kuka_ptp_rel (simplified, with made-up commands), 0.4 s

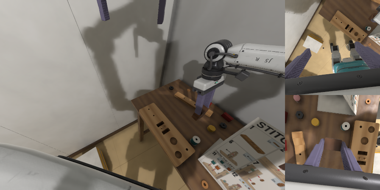R joints 103 26 -108 82 -75 95 8, 479 -184 173, -18 -19 -96, -71 71 -1, 45. L joints 153 13 -126 66 -30 106 -140, 423 123 519, 0 0 -100, 0 -100 0, 128. Torso joints 389. Base. Head 15 47. Camera 147 21 558, 66 18 -73, 26 -97 0

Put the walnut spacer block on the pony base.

R: PTP_REL {A1 -2.40, A2 -12.46, A3 1.16, A4 1.47, A5 1.96, A6 -3.38, A7 12.90}
R: GRIP(35.5)
